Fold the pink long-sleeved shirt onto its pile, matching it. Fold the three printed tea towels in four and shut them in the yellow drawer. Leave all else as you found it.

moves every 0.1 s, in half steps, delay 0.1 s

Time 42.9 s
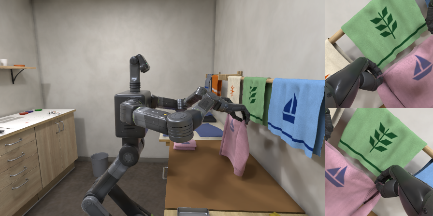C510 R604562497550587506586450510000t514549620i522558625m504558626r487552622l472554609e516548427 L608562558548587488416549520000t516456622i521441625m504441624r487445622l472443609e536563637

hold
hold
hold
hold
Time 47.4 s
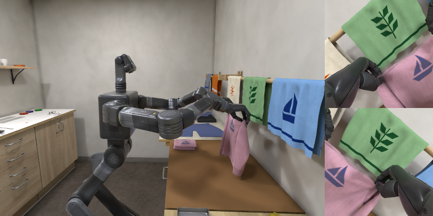C510 R605562497549587506586450511000t514549620i522558625m504558626r487552622l472554609e506548435 L608562559548587488416550520000t516456622i521441625m504441624r488445622l472443609e518561628

hold
hold
hold
hold
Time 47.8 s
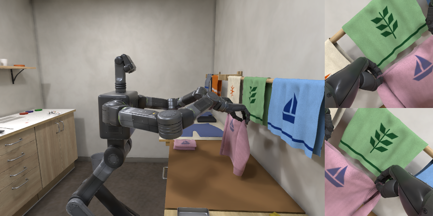C510 R605562497550587506586450511000t514549620i522558625m504558626r487552622l472554609e506548435 L608562559549587488416550520000t516456622i521441625m504441624r488445622l472443609e518561628

hold
hold
hold
hold
hold
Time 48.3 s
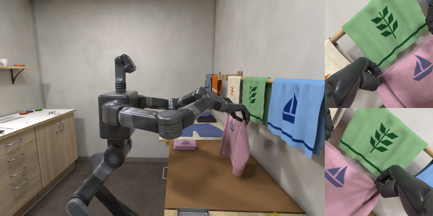C510 R605562497550587506586450511000t514549620i522558625m504558626r487552622l472554609e506548435 L608562559549587488416550520000t516456622i521441625m504441624r488445622l472443609e518561628

hold
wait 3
R492502500500496500500 L492502500500504500500
R488508501500494502500 L488508501500508502500
R482514499500490504500 L484514501502512504500
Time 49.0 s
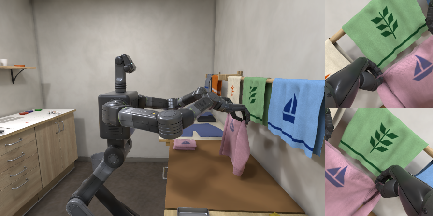C510 R604562497549587506586450511000t514549620i522558625m504558626r487552622l472554609e506548434 L608562558548587488416550520000t516456622i521441625m504441624r488445622l472443609e518561628

R480514499498488504500 L482516501502512504500
R476518499498486504500 L478520501502514506500
R474520502498486506500 L474522502502514506500
R470524502498488506500 L472524504502514506500
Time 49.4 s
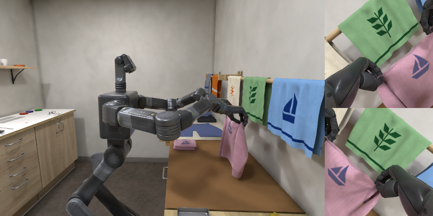C510 R601566497547588509586452518000t514549620i522558625m504558626r487552622l472554609e504549431 L605566558545588485416547528000t516456622i521441625m504441624r488445622l472443609e516562631

R468524502498488508500 L468526502502514506500
R464528502498486508500 L464528504502514508500
R460530502499486510500 L460528504505514510500
R458532500497484510500 L458530502505514510500
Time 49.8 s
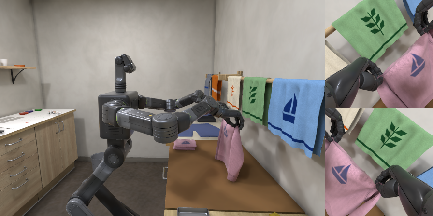C510 R595571498541590512587457525000t514549620i522558625m504558626r487552622l472554609e501550428 L599571559540590483417543536000t516456622i521441625m504441624r488445622l472443609e514564635

R456532503497486510500 L456532503505514510500
R458532502496490508500 L456534503505510510500
R456534505496496508500 L456534503505504510500
R456534503496498508500 L458534502504500508500
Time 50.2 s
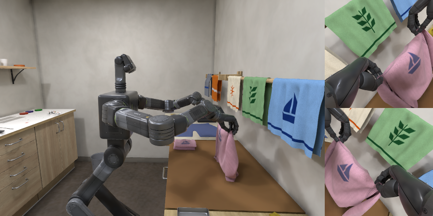C510 R587578498535593513587463534000t514549620i522558625m504558626r487552622l472554609e498551424 L591578559533593482418537544000t516457622i521441625m504441624r488445622l472443609e510565639

R456534503497500510500 L458534502504500508500
R458536502497500510500 L456536503504500508500
R458534504496500508500 L456534503504500508500
R458534504496500508500 L458534502504500508500m500502499e487504515
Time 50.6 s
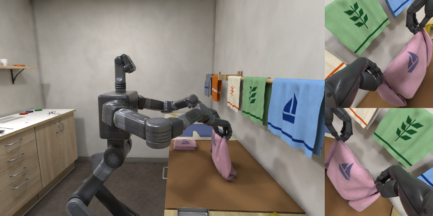C510 R579585499529595511588469535000t514549620i522558625m504558626r487552622l472554609e495553422 L583585560528595485417531545000t516457622i521441625m504441624r488445622l472443609e508568642

R456534503496500508500 L458534502505500510500
R458536502497500510500 L458534502505500510500
R458536502497500510500 L458536502505500510500t500493498
R458536504497500510500 L458536502504500508500
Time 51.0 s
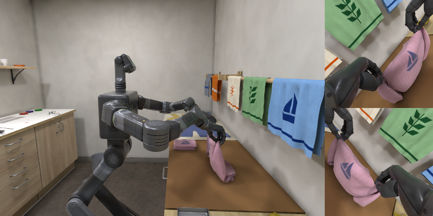C510 R571592499524597509590474535000t514550620i522558625m504558626r487552622l472554609e493555421 L575592560522597488415525546000t516457622i521441625m504442624r488445622l472443609e505569645

R458536502496500508500 L458536502504500508500
R458536504496498506500 L458536502504500508500t500493497i500507498r500501500
R462534502498500506500 L462534502m500503500l500501500
R474524502498500504500 L476522501502500504500
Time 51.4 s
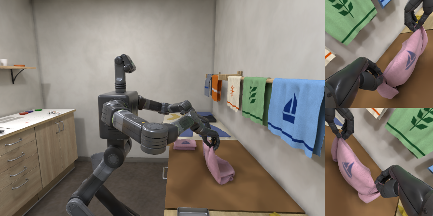C510 R563600500518598507591481536000t514550620i522558625m504558626r487552622l472554609e491558419 L566600561517598491414519547000t517456622i521441625m504442624r487446622l472443609e502572647

L488510501
Li499508498
Lt500492497
hold
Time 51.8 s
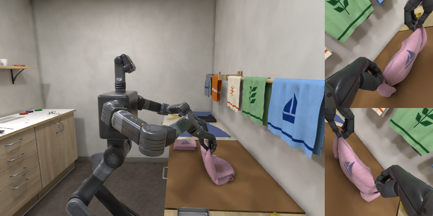C510 R560602500517598506592482536000t514550620i522558625m504558626r487552622l472554609e490558419 L564602561516598492413518547000t517457622i521442625m504442625r488446622l472444609e501572647

Lr500501500l500501500
Lt500491497m501503499
hold
hold
Li500508497
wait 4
R484512503500500502500 L484512499
R470526504 L470528500500502502500
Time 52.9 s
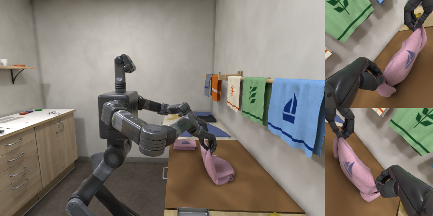C510 R561602500517598506592482536000t514550620i522558625m504558626r487552622l472554609e490558419 L564602561516598492413518547000t517457623i521442625m505443625r488447622l472445609e501572647

R458538504500500504500 L460538502500502504500
R458538502498500504500 L458538504502500504500
R460540502498500504500 L460540502502500504500
R462540502498500504500 L462542502502500504500
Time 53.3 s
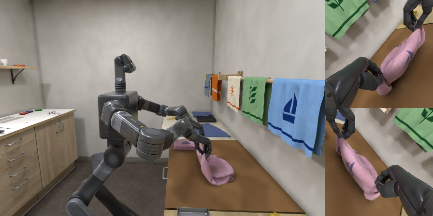C510 R553609501514599506592485536000t514550620i522558625m504558626r487552622l472554609e488561418 L557610561514599492413516547000t517457623i521442625m505443625r488447622l472445609e498575649

R462542502498500506500 L462542502502500504500
R462540502 L462540502502500504500
R462540504498500504500 L462540502502500504500
R462540504498500504500 L464540502502500506500e486510505
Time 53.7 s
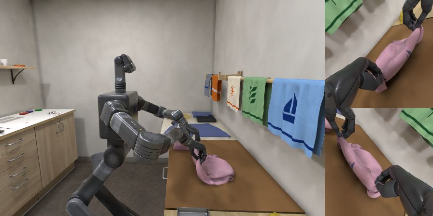C510 R546619501511599505592488536000t514550620i522558625m504558626r487552622l472554609e486566417 L549619562511599494413512548000t517457623i521442625m505443625r488447622l472445609e494579650

R464540504498498504500 L464542502502500506500e488510505
R464542502498498504500 L466542502502500504500e486512505
R466542502498500504500 L464542502502500504500
R466540502498500504500 L466538502
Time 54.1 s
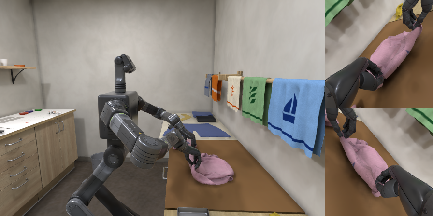C510 R540626501509600504592491537000t514550620i522558625m504558626r487552622l472554609e484569417 L544626562508600495413509548000t517457623i521442625m505443625r488447622l472445609e492581651

R468538502498500504500 L470538502502500502500
R472536502 L472536502502500502500
R476532501498500502500 L476532501
R478530503 L478530501502500502500
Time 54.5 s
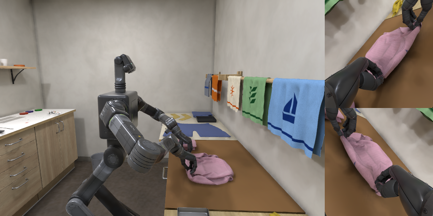C510 R534633502507600503593493537000t514550620i522558625m504558626r487552622l472554609e482573417 L538633562506600496412507548000t517457623i521442625m505443625r488447622l472445609e489584651

R480526501500500502500 L480526501
R482524501500500502500e498506502 L482522501500500502500
R486518501 L484518501500500502500
R490514503 L488516501
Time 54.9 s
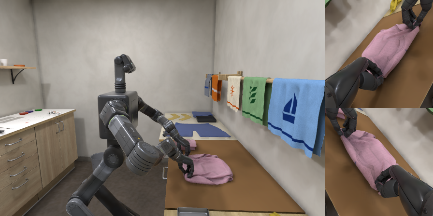C510 R530639502505600503593494537000t514550620i522558625m504558626r487552622l472554609e481575418 L534638563505600497412506548000t517457623i521442625m505443625r488447622l472445609e486587652

R494508500
hold
hold
hold
hold
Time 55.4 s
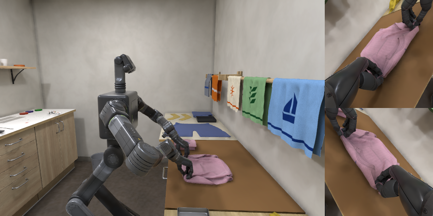C510 R529640502505600503593494537000t514550620i522558626m504558626r487552622l472554609e481576418 L533640563505600497412506548000t517457623i521442625m505443625r488447622l472445609e486588651

hold
L500500500
R500500500
hold
L500498500
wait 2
R498500500t506524485i498479490m501488494 L498500500t500492497
R496502500t503510495i499487495m501493496r500503500l500503500 L496502502t499499499i500504498m500500499r500497500l500497500
R492504500t502491503i499498499m501499499r500507500l500507500 L494504502t498507501i500499500m499498500r500494500l500494500
R492504498498500502500t501486504i498501500m500500499 L492504502t498509501i500498500r500493500l500493500
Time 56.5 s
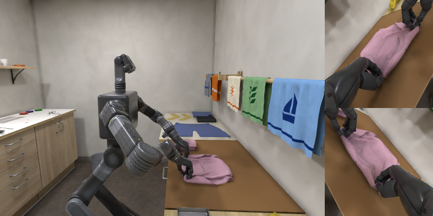C510 R529641502505600503593494537000t514549620i523558626m504558626r487552622l472554609e481576418 L533641563505600497412506548000t517457623i521442625m505443625r488447622l472445609e485588651

R490502499t501480504i498505500m500505499r500509500l500507500 L492502502t498512502i500495501m500495501r500493500l500493500
R492500498t501486503i499503500m500502500r500503500l500503500 L490500503t499506501m500497500r500496500
R490500499t500491501i500506500m500506500r500506500l500506500 L490500503502500502500t500505500i500495500m500495500r500495500l501495500
R488498499498498502500t500499500i500502500m500502500r500502500l500503500 L486500503502500504500t501501500i500499500m500498500r500498500l501498500
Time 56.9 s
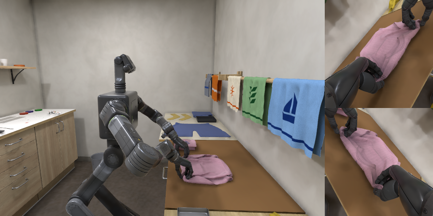C510 R528641502504600502593495537015t515531625i521561625m504561625r487561622l472562609e480576418 L532641563505600497412506548015t514469625i521438626m504439625r488438622l472436609e484588652

R486498499498496504500t500498499i500505500m500505500r500505500l500506500 L486498503502500504500t501504500i500496500m500496500r500495500l500496500
R484498499498496504500t500500499i500501500m500502500r500502500l500502500 L484498503502500504500t500502500i500498500m500498500r500498500l500498500
R484498497498496504500t500496500i500504500m500505500r500505500l500505500 L484498505502500504500t500505500i500496500m500495500r500495500l500495500
R484496497498496504500t500497500i500502500m500502500r500502500l500502500 L484498505502500504500t500502500i500499500m500498500r500499500l500498500
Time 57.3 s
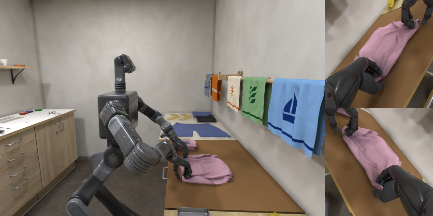C510 R525641502502600501592497539022t515529624i521565625m504566625r487566622l472568609e480576417 L529641564503600499412503548022t515472624i521434626m504435625r487434622l472432609e484588652

R488496497498496504500t500495500i500505500m500504500r500505500l500505500 L488498505502500504500t500505500i500496500m500495500r500496500l500495500
R492496496498496504500t500498500i500502500m500502500r500502500l500502500 L490496505t500502500i500498500m500498500r500498500l500498500
R496492496500496502500t500496500i500504500m500504500r500504500l500504500 L496492506500502502500t500504500i500496500m500496500r500496500l500496500
R500486494500494500500i500502500m500502500 L500486508500504500500t500502500i500498500m500499500r500498500l500498500
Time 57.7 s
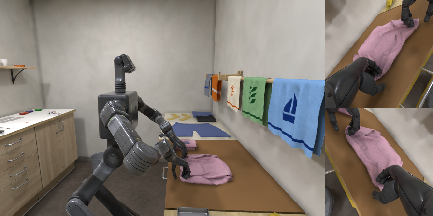C510 R522641501500600500591500541030t515524624i521570625m504569625r487570622l472572609e479575416 L527641565500600500412500548030t515476624i521431626m504430625r487430622l473428609e484587653

R499480490t500496500i500503500m500503500r500503500l500504500 L503478510500506500500t500503500i500497500m500497500r500497500l500497500
R501472488500494500500i500502500l500502500 L501472512500508500500
R501466486500494500500t500497500i500503500m500503500r500503500l500503500 L503466516500508500500t500503500i500497500m500497500r500497500l500497500
R501462486500494500500 L503464516500506500500l500498500
